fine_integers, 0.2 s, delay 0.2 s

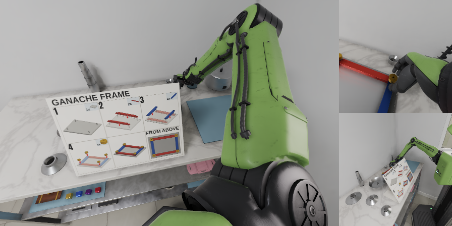R 593 -470 39, 24 18 -95, 82 -57 10, 35, tips 15 22 125, 24 72 126, 6 71 125, -10 40 66. Base. Head -38 48. Camera 112 -48 538, 53 -41 -74, -62 -79 0
59270,-47029,3878,-27027,-14333,-4666,3490,1507,2170,12462,2358,7173,12558,597,7147,12528,-990,4035,6604,0,0,0,-6627,8394

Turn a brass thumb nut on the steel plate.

59440,-47012,8030,-25759,-16166,-4686,4225,1507,1770,12462,2358,7573,12558,598,7547,12528,-987,4037,6633,0,0,0,-6621,8393
